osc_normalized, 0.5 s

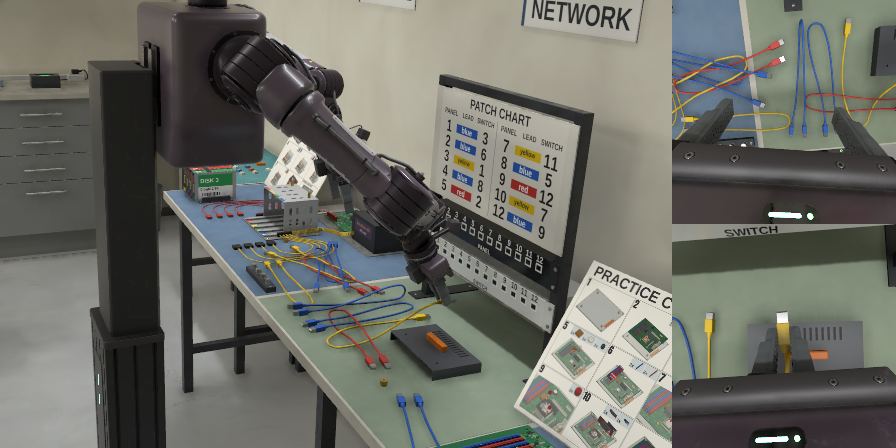R 547 -114 118, 49 -2 -87, 0 -100 2, 13. L 445 198 258, 25 -5 -97, -18 -98 0, 110. Base. Camera -375 -1443 805, 42 85 -31, 90 -43 4

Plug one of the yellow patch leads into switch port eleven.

[0.057, -0.615, 0.340, 0.020, 0.004, -0.014, 0.99, -0.001, -0.002, 0.001, 0.000, 0.000, 0.000, -1.00, 0.000, 0.000, 0.000]
